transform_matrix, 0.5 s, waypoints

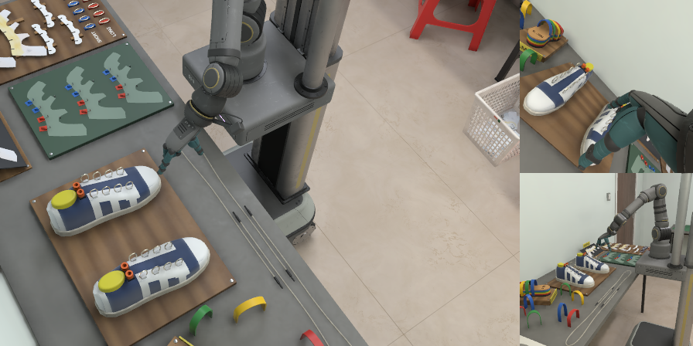R 373 240 1018, 1 0 -100, 100 0 1, 60, tips 13 -11 103, 13 89 104, 5 36 62. Base. Camera 729 888 2103, -37 -41 -83, -82 56 9
matrix: 0.003 1.000 0.005 0.373 1.000 -0.003 0.002 0.240 0.002 0.005 -1.000 1.018; gripper: 0.060; thumb: 0.013 -0.011 0.103; index: 0.013 0.089 0.104; middle: 0.005 0.036 0.062
base: 0.000 0.000 0.000

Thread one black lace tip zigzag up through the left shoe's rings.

matrix: 0.002 1.000 0.006 0.365 1.000 -0.002 0.003 0.263 0.003 0.006 -1.000 1.008; gripper: 0.048; thumb: 0.013 -0.001 0.102; index: 0.013 0.078 0.101
